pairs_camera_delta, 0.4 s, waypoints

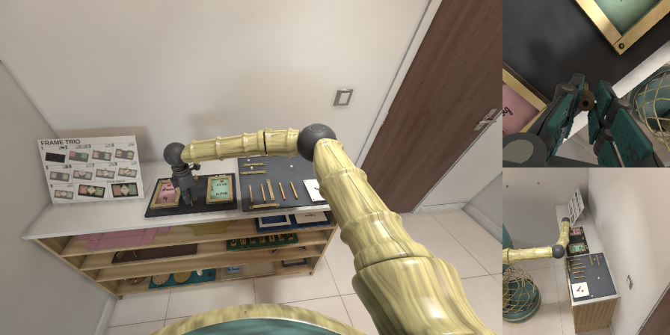R -270 129 840, 0 76 64, 60 52 -61, 17. Base. Head -9 40. Camera 723, 0 -76 -65

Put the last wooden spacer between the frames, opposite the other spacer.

position x=+2 y=+3 z=+4 rotation rx=+0.0 ry=+0.1 rz=+0.0 grip=-17 | base forward=+0 left=+0 turn_left=+0.0 | head pan=+0.1 tilt=+0.0
